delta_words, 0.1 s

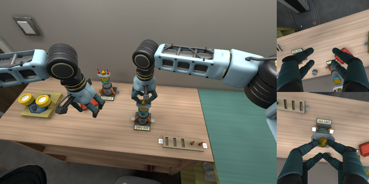R 23 455 320, 0 100 0, -100 0 -4, 18, tips 18 -17 131, 19 18 131, -19 6 127, -19 -7 127. L -182 425 249, 0 100 0, -93 0 38, 46, tips 19 31 131, 19 -31 131, -19 -31 131, -19 31 131. Base. Camera 1480, 0 79 61, 100 0 0

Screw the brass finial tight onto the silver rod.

R right 10 near 3 cw 32 close 15t500511496i500481493m500495498r500504498 L right 0 close 1i500500500m500500500r500500500 B500500500
